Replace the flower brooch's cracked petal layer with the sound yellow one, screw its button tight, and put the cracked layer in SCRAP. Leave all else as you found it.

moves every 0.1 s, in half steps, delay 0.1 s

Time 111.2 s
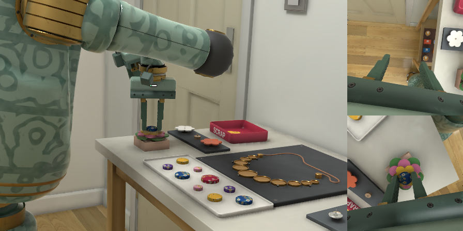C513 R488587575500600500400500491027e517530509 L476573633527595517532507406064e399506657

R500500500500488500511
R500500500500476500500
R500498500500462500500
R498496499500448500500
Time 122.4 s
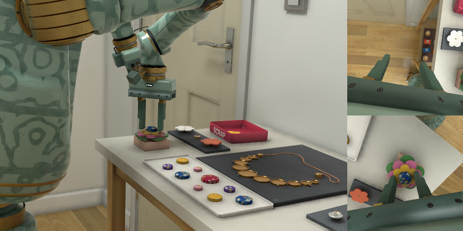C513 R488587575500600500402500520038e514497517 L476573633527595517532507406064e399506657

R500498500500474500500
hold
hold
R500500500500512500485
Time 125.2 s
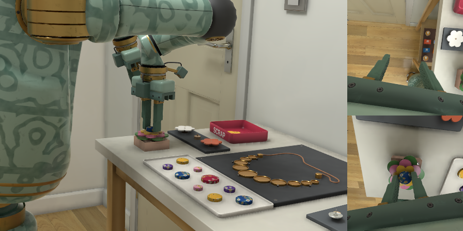C513 R488587576500600500565500424027e518512513 L476573633527595517532507406064e399506657

R496500499500608500500
R498500499500608500500
R498500499500606500500
R498500499500608500500
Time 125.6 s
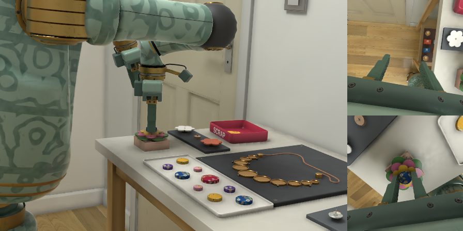C513 R488588576501600500493500400027e518517512 L476573633527595517532507406064e399506657

R498500499502608501500
R498500499502610501500
R498500499500608500500
R498500499499608502500
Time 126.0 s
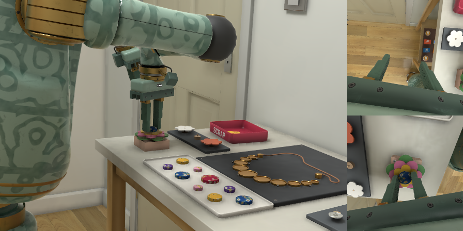C513 R488588576501600500425501434027e518522511 L476573633527595517532507406064e399506657

R498500499500600500500
R498500499500564500500
hold
hold
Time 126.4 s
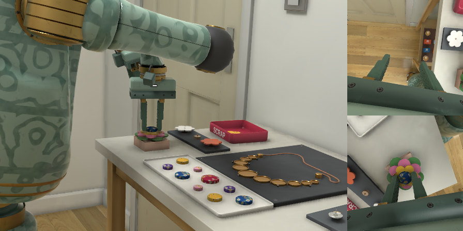C513 R488588576501600499401500485027e518528510 L476573633527595517532507406064e399506657

hold
R498500499500490500511
R498500499500476500500
R498500499500462500500
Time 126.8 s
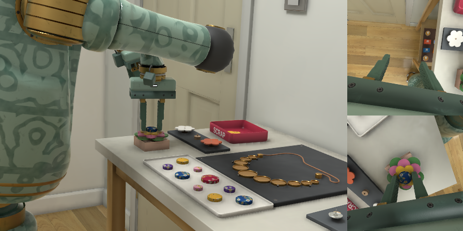C513 R488588576501600499402500478038e518527510 L476573633527595517532507406064e399506657

R498496499500448500500
R499496497500424500500
R500496500499404502500
R500498500499394502500
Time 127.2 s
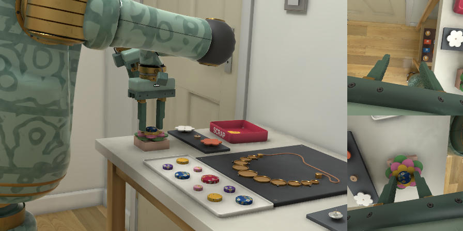C513 R488587575501600500420500440038e518524511 L476573633527595517532507406064e399506657

R500498500500392500500
R501500498500392500500
R500498500500392500500
R500498500500392500500
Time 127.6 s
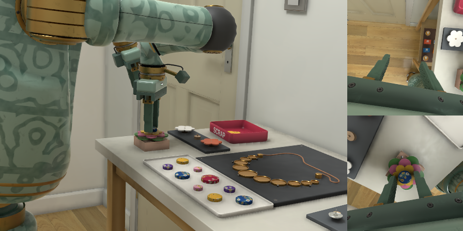C513 R488587576500600499485499401038e518518512 L476573633527595517532507406064e399506657

R498498499500392500500
R499500497500392500500
R500498500500390500500
R500498500499392502500
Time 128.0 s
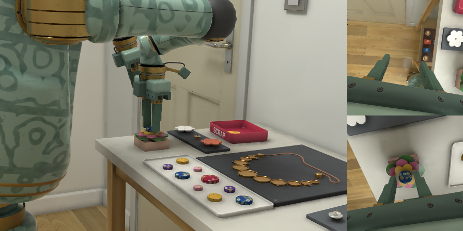C513 R488587575501600499559499419038e518513513 L476573633527595517532507406064e399506657

R500498500499394502500
R499500497500392500500
R498498499500392500500
R500498500500392500500
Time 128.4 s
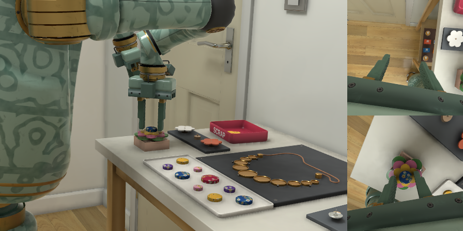C513 R488587575501600499600499493038e517507514 L476573633527595517532507406064e399506657

R500498500499390502500
R499500497499390502500
R500498500502392501500
R500500500502392501500
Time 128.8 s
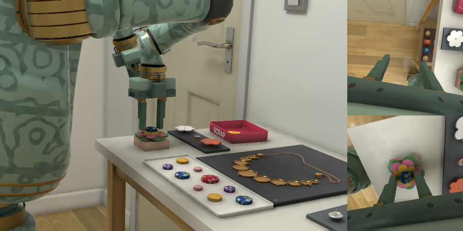C513 R488587576500600499582500558038e516504515 L476573633527595517532507406064e399506657

R500500500500394500500
R500498500500394500500
R499498497500392500500
R498498499500392500500
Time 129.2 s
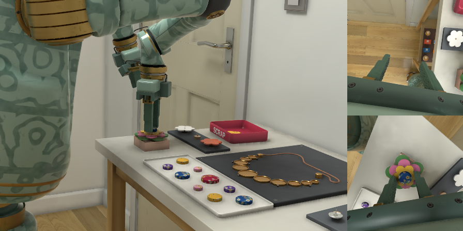C513 R488587576500600500508500600038e515501516 L476573633527595517532507406064e399506657

R498500499500392500500
R500500500500392500500
R501500498500390500500
R500500500500392500500
